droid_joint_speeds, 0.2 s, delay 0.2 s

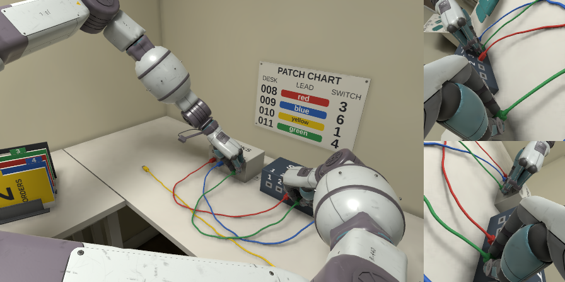R joints 81 22 -76 64 107 -48 -88, 845 50 59, 38 20 -90, -25 96 11, 0, tips 22 43 153, 25 71 155, 9 55 79. L joints -53 140 22 91 51 15 18, 771 294 60, 40 6 -91, -29 95 -7, 0, tips 23 -44 153, 25 -72 154, 9 -56 79. Torso joints 530. Base. Camera 246 -437 611, 45 78 -44, 87 -50 1

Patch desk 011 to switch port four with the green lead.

[0.00, 0.00, 0.00, 0.01, 0.00, 0.00, 0.01, 1.00, 0.000, 0.000, 0.000, 0.000, 0.000, 0.000, 0.000, 0.000, 0.000, 0.02, -0.03, 0.01, 0.04, 0.00, -0.03, -0.02, 0.99, -0.002, 0.005, -0.001, -0.001, -0.006, 0.000, 0.000, 0.000, 0.000, 0.000, 0.000, 0.000, 0.00]
